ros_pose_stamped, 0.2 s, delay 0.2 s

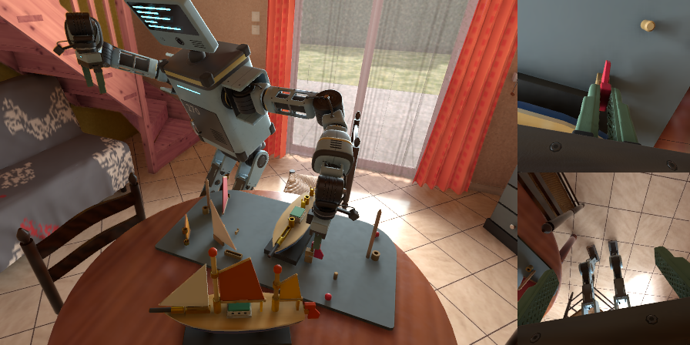R 476 -114 462, 0 0 -100, 0 -100 0, 110. L 214 739 96, 2 -4 -100, 92 38 0, 10. Base. Camera 858 1113 779, -61 -60 -51, -71 70 1
right_pose: {position: {x: 0.4762, y: -0.1141, z: 0.4624}, orientation: {x: -1.000, y: -0.001, z: -0.001, w: 0.000}}
right_gripper: {position: 0.1100}
left_pose: {position: {x: 0.2139, y: 0.7392, z: 0.0964}, orientation: {x: 0.556, y: 0.831, z: -0.014, w: 0.020}}
left_gripper: {position: 0.0102}
base: {forward: 0.0000, left: 0.0000, turn_left: 0.000}

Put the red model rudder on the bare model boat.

right_pose: {position: {x: 0.4760, y: -0.1141, z: 0.4626}, orientation: {x: -1.000, y: -0.001, z: -0.001, w: 0.000}}
left_pose: {position: {x: 0.1935, y: 0.7250, z: 0.1376}, orientation: {x: 0.511, y: 0.859, z: -0.012, w: 0.021}}
left_gripper: {position: 0.0000}
base: {forward: 0.0001, left: -0.0001, turn_left: 0.000}
